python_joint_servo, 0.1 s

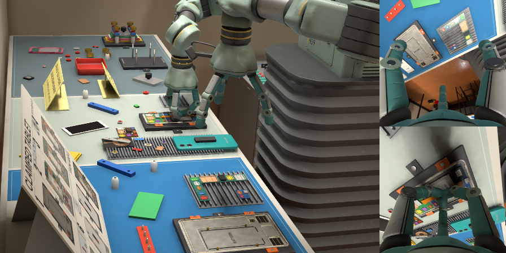R joints 73 48 -90 121 -138 103 102, 401 -209 19, -2 0 -100, -49 87 1, 0, tips 0 -9 133, 4 3 132, -8 6 133. L joints 113 55 -102 120 -110 109 -61, 410 262 221, 0 0 -100, 0 -100 0, 142, tips 0 82 147, 71 -41 147, -71 -41 147. Torso joints 365. Base. Camera 786 1410 696, -23 -89 -39, -97 22 6
right.servo_j([1.268, 0.834, -1.567, 2.107, -2.405, 1.792, 1.785])
right.gripper.move(0.000)
right.move_thumb(0.000, -0.009, 0.133)
right.move_index(0.004, 0.003, 0.132)
right.move_middle(-0.008, 0.006, 0.133)
left.servo_j([1.968, 0.959, -1.780, 2.103, -1.926, 1.897, -1.061])
left.gripper.move(0.142)
left.move_thumb(0.000, 0.082, 0.147)
left.move_index(0.071, -0.041, 0.147)
left.move_middle(-0.071, -0.041, 0.147)
torso.move(0.365)
base.move(0.000, 0.000, 0.000)

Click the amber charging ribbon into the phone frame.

right.servo_j([1.268, 0.834, -1.567, 2.109, -2.406, 1.792, 1.786])
right.gripper.move(0.018)
right.move_thumb(0.000, -0.019, 0.132)
right.move_index(0.017, 0.010, 0.132)
right.move_middle(-0.016, 0.010, 0.132)
left.servo_j([1.969, 0.961, -1.779, 2.106, -1.926, 1.897, -1.059])
